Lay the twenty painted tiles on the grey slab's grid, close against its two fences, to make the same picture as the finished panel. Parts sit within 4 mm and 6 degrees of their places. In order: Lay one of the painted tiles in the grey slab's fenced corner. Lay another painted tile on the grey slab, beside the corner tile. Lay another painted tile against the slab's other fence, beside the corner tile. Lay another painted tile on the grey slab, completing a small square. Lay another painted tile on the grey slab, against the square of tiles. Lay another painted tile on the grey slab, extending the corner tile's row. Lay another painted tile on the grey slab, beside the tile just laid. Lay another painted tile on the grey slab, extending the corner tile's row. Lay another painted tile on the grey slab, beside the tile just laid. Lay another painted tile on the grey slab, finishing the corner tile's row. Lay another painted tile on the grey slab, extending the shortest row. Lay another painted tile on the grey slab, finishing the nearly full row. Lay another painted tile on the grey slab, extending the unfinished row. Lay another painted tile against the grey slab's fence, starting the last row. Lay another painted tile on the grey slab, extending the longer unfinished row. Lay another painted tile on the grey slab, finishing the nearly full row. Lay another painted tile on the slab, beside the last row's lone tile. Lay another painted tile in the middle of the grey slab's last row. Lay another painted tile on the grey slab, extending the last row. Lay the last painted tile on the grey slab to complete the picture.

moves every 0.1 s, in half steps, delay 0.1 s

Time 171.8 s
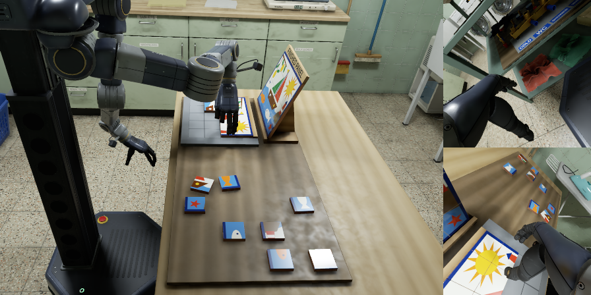C536 R518666500499599513514513402064t515507624i524586626m506586625r490540566l479540559e495600446 L421765566500600500400500495096t515512623i521394624m504394625r487393622l472396602e413657522

R547496389482460497500e505472416
R550500379486458495500e498472400
R550500375490456495500e487472385
R550498375494456498500e476468378
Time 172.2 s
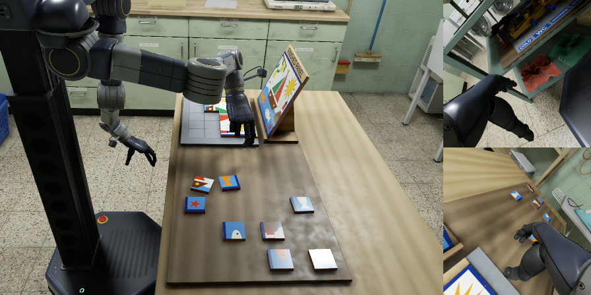C536 R528666476500600502543502410064t515507624i524586625m506586625r490540566l479540559e494594425 L421765566500600500400500495096t515512623i521394624m504394625r487393622l472396602e413657522

R552498375498456498500e464468379
R552498375500454500500e451470383
R550498375500454500500e441470388
R552498373500456500500e436472402
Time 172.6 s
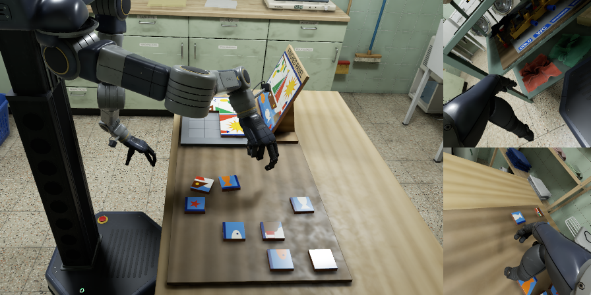C536 R540666448500600500571500429064t515507624i524586625m506586625r490540566l479540559e484587399 L421765566500600500400500495096t515512623i521394624m504394625r487393622l472396602e413657522

R552498375500456500500e433478416
R552498375500454498500e436486430
R552498377500456498500e441490444
R547498387500460500500e458498463
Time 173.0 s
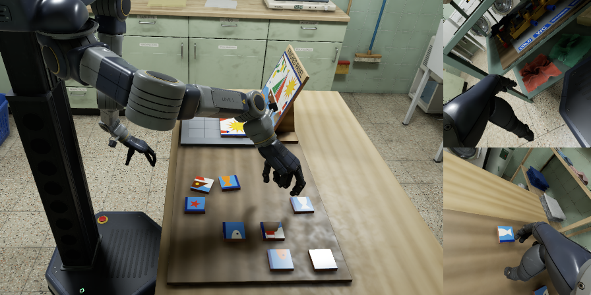C536 R552666420499600500590500457064t515507624i524586625m506586625r490540566l479540559e471583384 L421765565500600500400500495096t515512623i521394624m504394625r487393622l472396602e413657522

R545498397500462500500e469500476
R542498406500464498500e479508487
R538498414500468496500e487528489
R535500420500470498500e490550495
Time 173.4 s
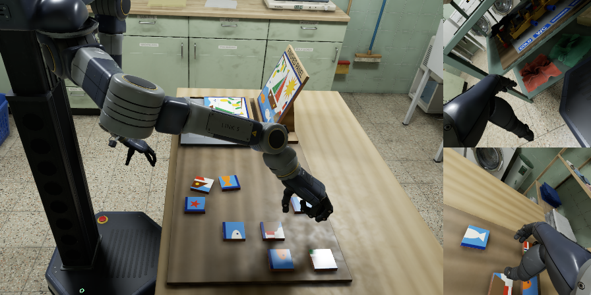C536 R561666398499600500599501483064t515507624i524586625m506586625r490540566l479540559e466586380 L421765566500600500400500495096t515512623i521394624m504394625r487393622l472396602e413657522

R533504424498472500500e500564506
R529514430498472500500e515564519
R521522447498478498500e520552525
R512522469498486498500e519536523
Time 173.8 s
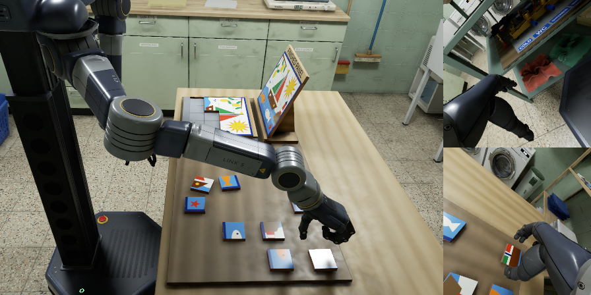C536 R568668382500600501600500503064t515507624i524586625m506586625r490540566l479540559e468599383 L421765565500600500400500495096t515512623i521394624m504394625r487393622l472396602e413657522

R505514486
hold
R498498502500498500500
hold
